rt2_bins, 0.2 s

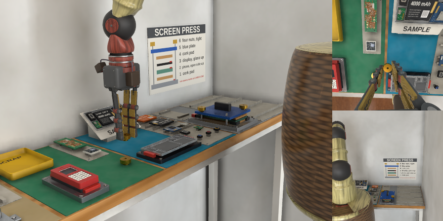R 585 166 64, 0 0 -100, 2 -100 0, 26. Base. Camera -94 852 366, 60 -76 -25, -79 -61 -2

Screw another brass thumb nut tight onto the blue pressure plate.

0 127 120 165 129 129 124 216 128 128 128
